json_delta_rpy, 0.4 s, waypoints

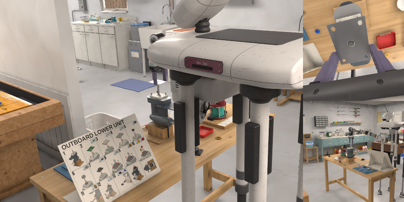R 731 -288 342, 0 0 -100, 6 -100 0, 63. Base. Camera -610 892 858, 73 -60 -33, -65 -75 -7

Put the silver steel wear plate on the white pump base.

{"arm": {"position": {"x": -0.1, "y": 0.2, "z": -32.8}, "grip": 0.53}, "base": {"forward": -0.1, "left": -0.2, "turn_left": 0.0}}
